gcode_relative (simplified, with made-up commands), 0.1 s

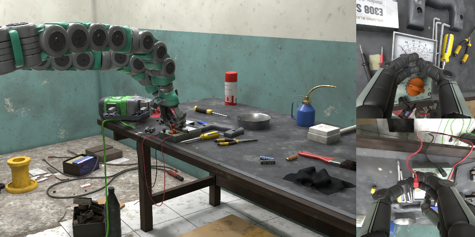R 896 -44 74, 26 4 -97, -15 99 0, 0, tips 0 -10 143, 12 5 145, -12 10 147. L 977 15 49, 47 -25 -85, 12 -93 34, 0, tips 0 9 146, 12 -2 146, -12 4 140. Camera -92 -1377 530, 58 77 -25, 80 -61 -1

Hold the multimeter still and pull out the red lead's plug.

T1 G91 G1 X0.0 Y0.0 Z0.0 A0.0 B0.0 C0.0 S0.0
T2 G91 G1 X0.0 Y-0.1 Z0.0 A0.0 B0.0 C0.0 S0.3
